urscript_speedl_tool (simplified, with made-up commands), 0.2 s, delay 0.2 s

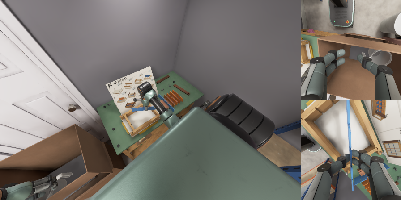R -35 673 428, -1 100 8, -10 -8 99, 0, tips 0 -8 145, 12 8 146, -12 8 146. L -420 546 -50, 10 99 8, -76 13 -64, 28, tips 0 23 145, 12 -22 146, -12 -22 146. Base. Camera 1687, 0 80 60, 100 0 0

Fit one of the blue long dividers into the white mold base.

right: speedl(in_tool([0.055, 0.080, 0.104, 0.01, 0.06, -0.87]), a=5)
right: rq_move(254)
right: set_thumb([0.000, 0.000, 0.000])
right: set_index([0.000, 0.000, 0.000])
right: set_middle([0.000, 0.000, 0.000])
left: speedl(in_tool([0.001, 0.002, 0.000, 0.00, 0.00, 0.00]), a=5)
left: rq_move(199)
left: set_thumb([0.000, 0.000, 0.000])
left: set_index([0.000, 0.000, 0.000])
left: set_middle([0.000, 0.000, 0.000])
set_base([0.000, 0.000, 0.00])
